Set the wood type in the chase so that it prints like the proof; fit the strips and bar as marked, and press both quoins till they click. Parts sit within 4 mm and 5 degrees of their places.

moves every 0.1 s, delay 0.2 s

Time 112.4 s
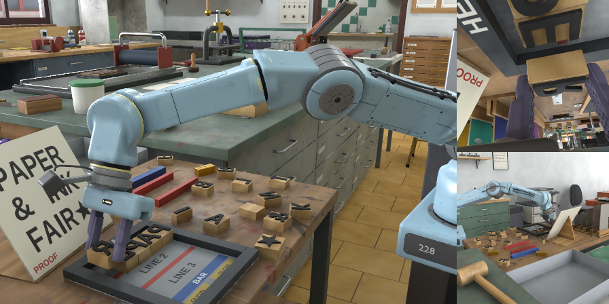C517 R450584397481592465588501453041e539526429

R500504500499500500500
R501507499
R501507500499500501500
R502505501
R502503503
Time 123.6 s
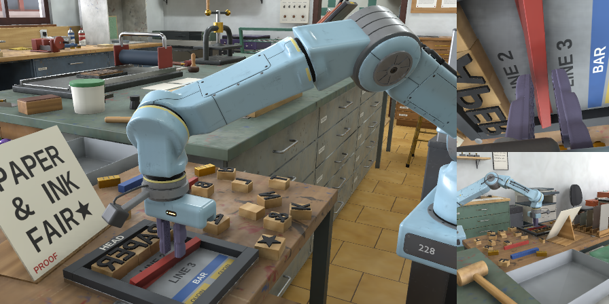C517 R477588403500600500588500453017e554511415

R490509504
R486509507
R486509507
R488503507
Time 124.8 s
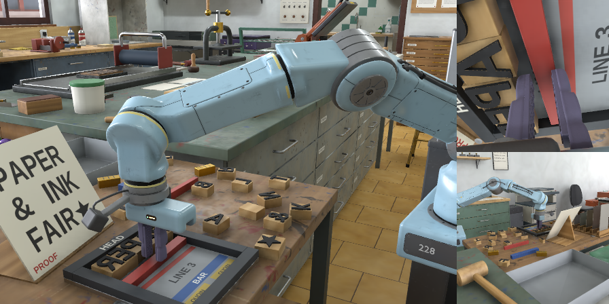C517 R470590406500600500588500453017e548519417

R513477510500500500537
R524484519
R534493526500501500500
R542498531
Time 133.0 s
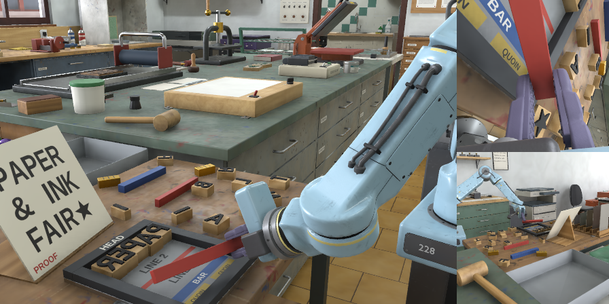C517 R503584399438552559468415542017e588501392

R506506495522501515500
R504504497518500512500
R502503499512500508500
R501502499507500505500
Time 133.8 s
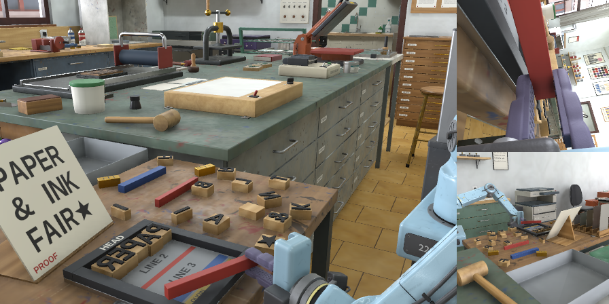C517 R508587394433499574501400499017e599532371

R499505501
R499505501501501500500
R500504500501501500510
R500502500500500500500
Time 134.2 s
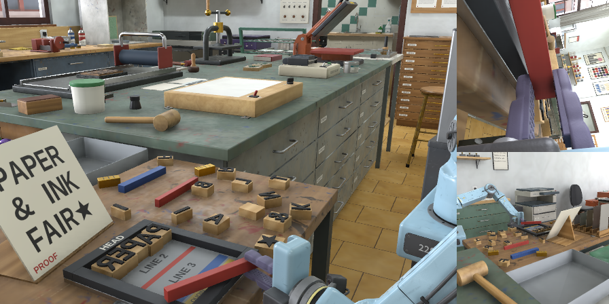C517 R508589395433499574501400499017e599533371

R500501500499500500507
R500500500500500500500
hold
R500501500
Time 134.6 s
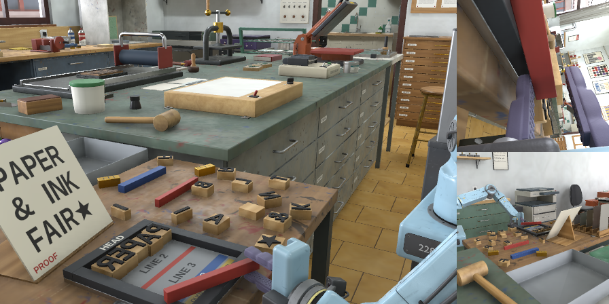C517 R508590395433499574501400499026e598534371

hold
R500502500
R501502499
R504501495
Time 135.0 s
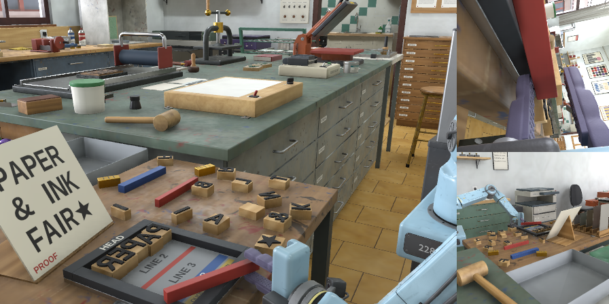C517 R508590395433499574501400499026e598534371

R508500491499500499500
R510499490495500496500
R509498490489501493500
R507495493482502488500
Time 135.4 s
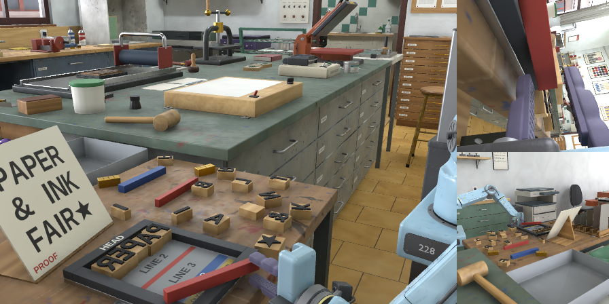C517 R510590392433500574499400500026e600534370

R506493496476503484500
R505492499474503482500
R504492499473503480500
R504491500472503480500
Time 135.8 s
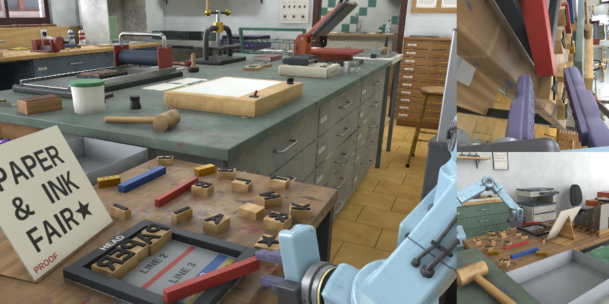C517 R513588390439534571481406528026e597517377

R504490501472503480500
R503490500473502479500
R502489501473502479500
R501489503473502479500
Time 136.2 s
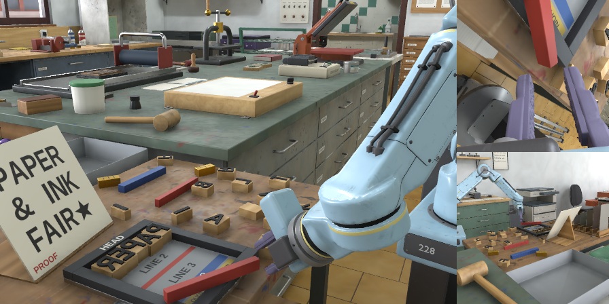C517 R515584390458575551458434562026e588495397

R501489504474501479500
R500491504477500481500
R499492505481500485500
R498495505487500490500
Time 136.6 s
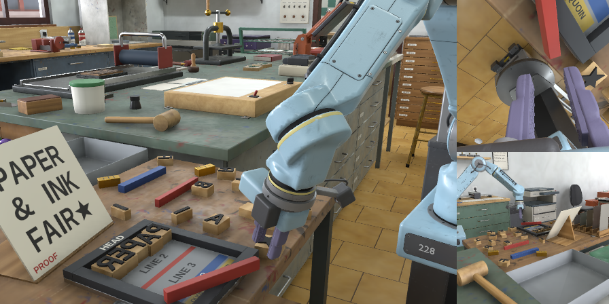C517 R515579391486597518445477580026e577484419

R497497505492500494500
R499499503
hold
hold
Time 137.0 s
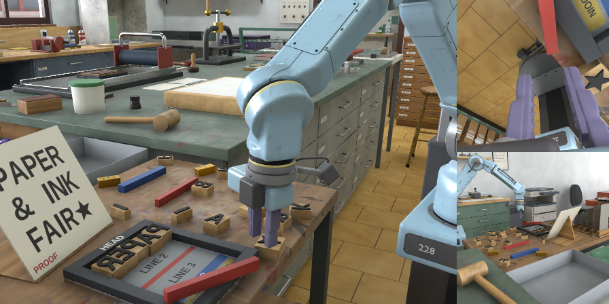C517 R514577393499600501443498582026e570482432

hold
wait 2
R496503501500501499494
R491507501
R487514501499501499500
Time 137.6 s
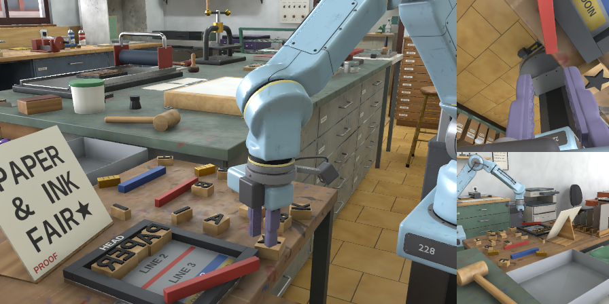C517 R514577393499600501443499582026e570482432

R488521501
R492521501500501500500
R497519501
R499512501
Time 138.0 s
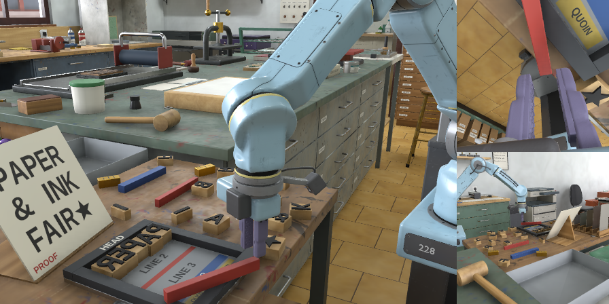C517 R510583394500600500444500583020e565486432

R499507502500500500488
hold
hold
R500500500
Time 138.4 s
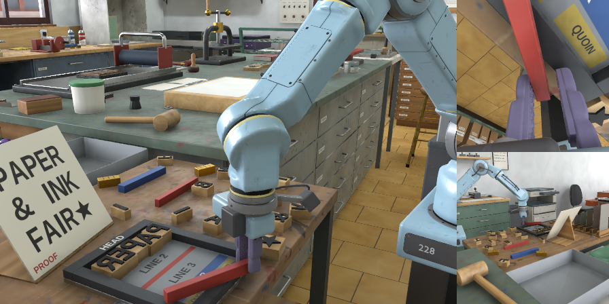C517 R509589394500600501445500583020e562489430

hold
hold
hold
hold
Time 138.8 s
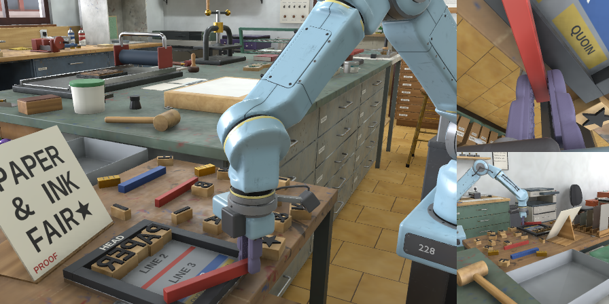C517 R509589394500600500445500583012e562489430

R500499500500500500496
R500494500500500500504
R499488500
R496486503499498501500
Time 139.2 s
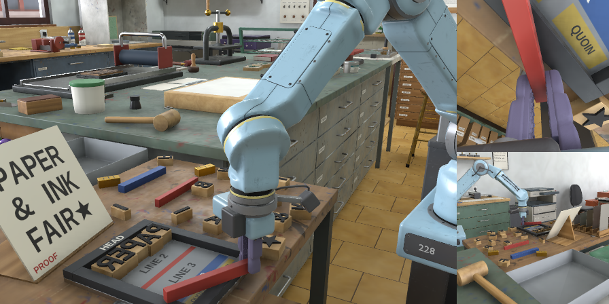C517 R509589394500600501445500583011e562489430

R491487507499495501500
R481492516499490501500
R470498524499485502500
R461501532498481502500
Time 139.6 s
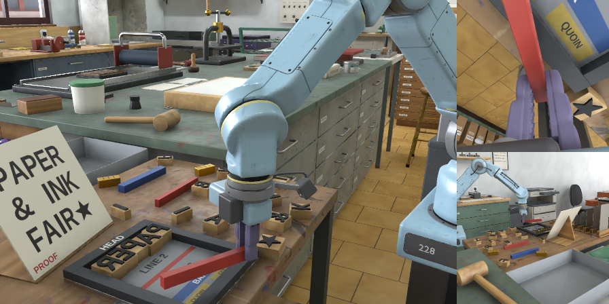C517 R507583396499600500442500581011e563487433

R457500535497479502500
R459500534497480502500
R465502528498483503500
R476504519499488502500
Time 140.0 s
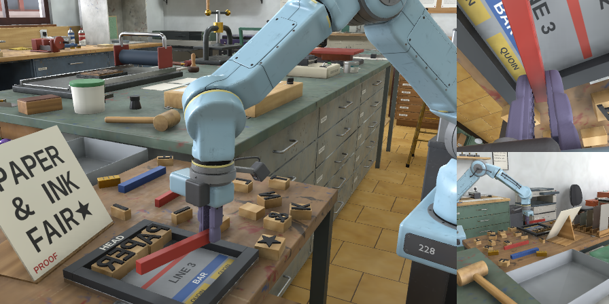C517 R491583408498600497422500563011e555492442

R487506511499493501500
R494504504
R499502501
hold
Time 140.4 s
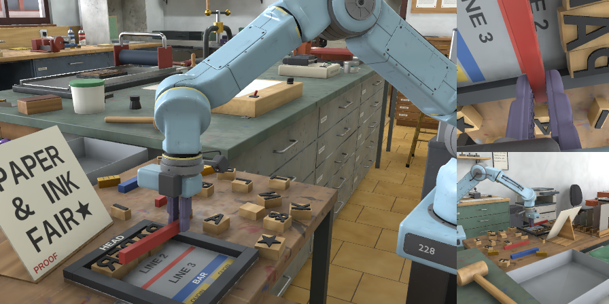C517 R480584417496600494412499547011e549497449

hold
R500506499
R500511499
R500512499
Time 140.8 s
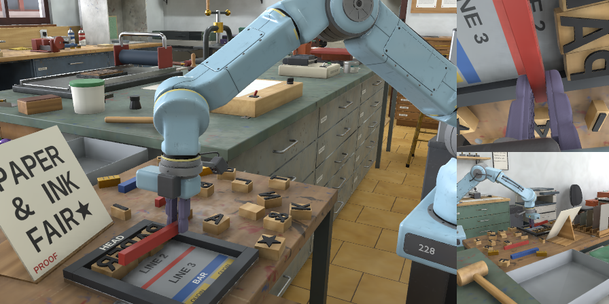C517 R480585417496600494412499547011e548498450

R501509501
R502506503
R502503505e499500506
R502503504501500499500
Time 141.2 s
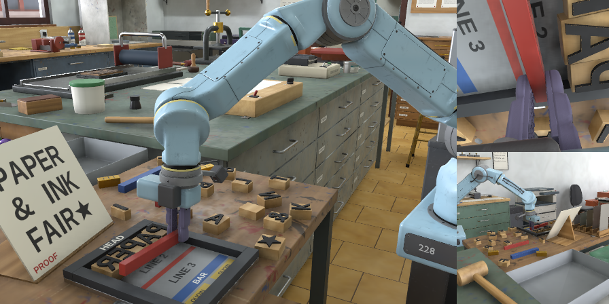C517 R480589417496600494412499547011e547499449

R501505502502500499500
R500506501504500498500
R500504500505500497500
R500503500504500498500
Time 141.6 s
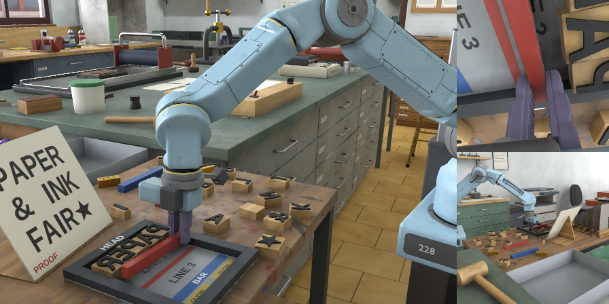C517 R481591418497600495412499547011e547500450

R500503500502500499510
R500501500501500499503
hold
R500494499
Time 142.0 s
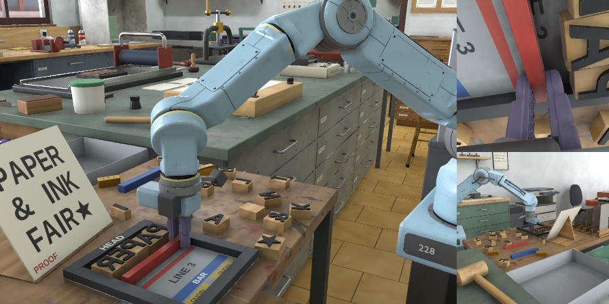C517 R480592418499600501412499547012e546502447

R501489498
R501488494
R501490488500500500512
R501494476
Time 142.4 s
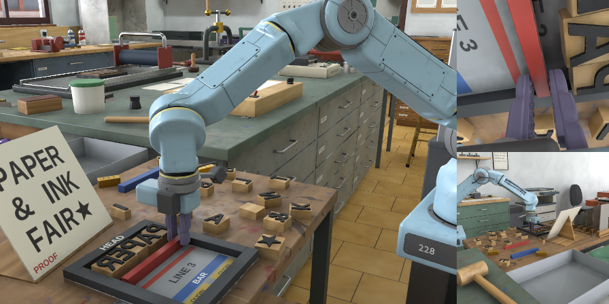C517 R481590418500600501412500547014e546501447

R502497466
R502501465499500500500
R502504471
R501509482
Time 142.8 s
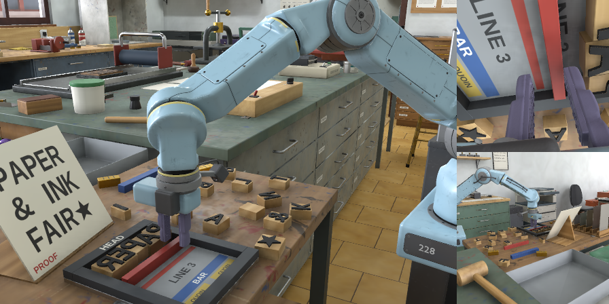C517 R481587408500600501412499547026e547502441

R500512492
R495508501
R490503506
R487500508
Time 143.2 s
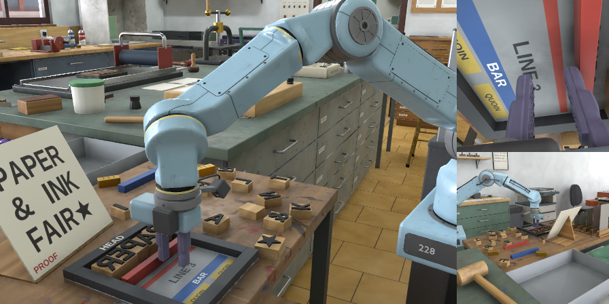C517 R482590400500600500412500547026e546506436

R486500508
R488500506
R490500505
R493500504
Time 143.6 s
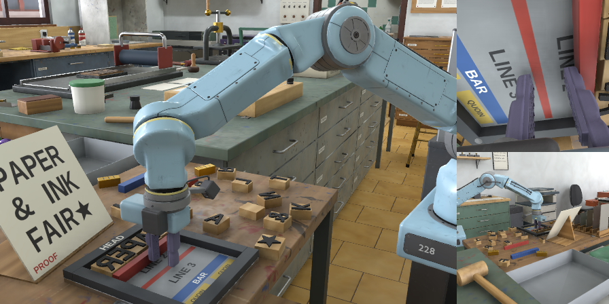C517 R477591402500600500412500547026e544510437

R496500503
R501500500
R505499498
R504493497
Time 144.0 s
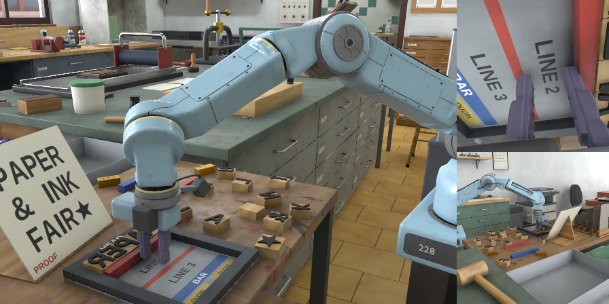C517 R474591404500600500412500547026e542512438

R503487499
R505481503
R511477508500500500527
R524483516501501499500
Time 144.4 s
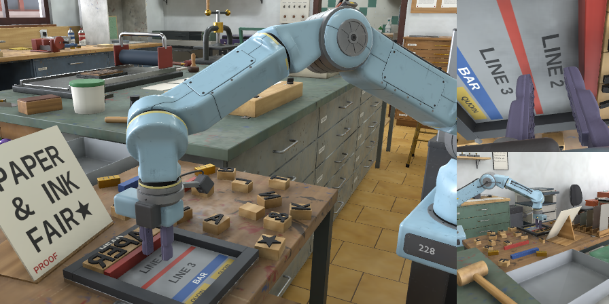C517 R475588403500600500412500547026e544509438

R537493524
R546498530501501499500
R550498533502500499500
R552499534502500499500
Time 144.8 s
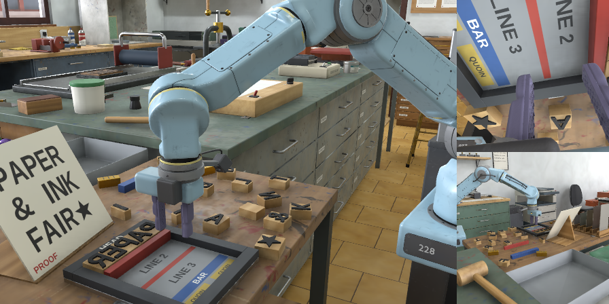C517 R485582410501600501412500548048e551497443

R552499534502501499500
R552499534502501499500e530472519
R550500533502501498500
R545500530
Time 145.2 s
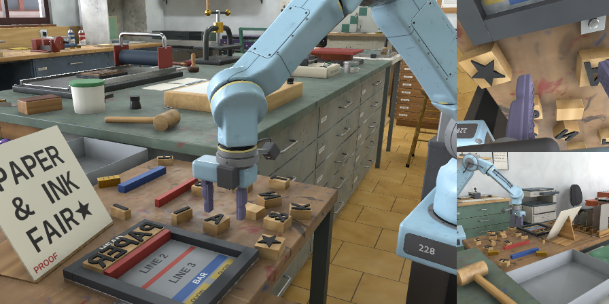C517 R507581425501600503413500548053e564481451

R539500526501500499500
R528502518501500499500
R516503511
R506503505501500499500
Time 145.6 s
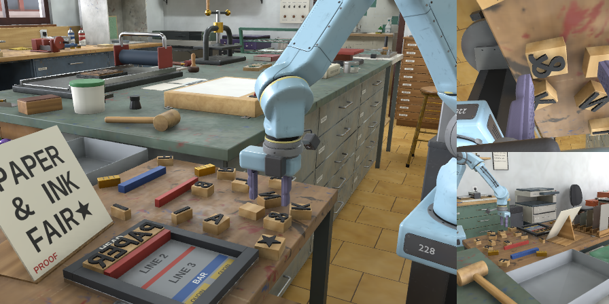C517 R526581438503600505413500549053e576471458

hold
R500500499
hold
R500500499500500500497
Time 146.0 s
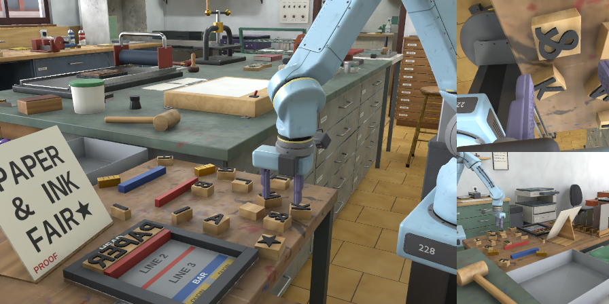C517 R531583441504600506413500549053e578470458

R497503498
R495507497
R495515496500499500500
R495521495
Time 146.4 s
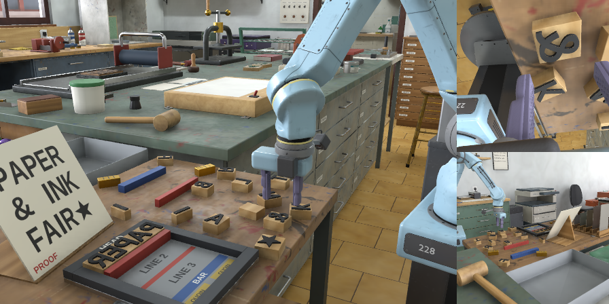C517 R530583440504600506413500549050e577471458

R497521497
R499517499
R499511501
R498506501500500500486
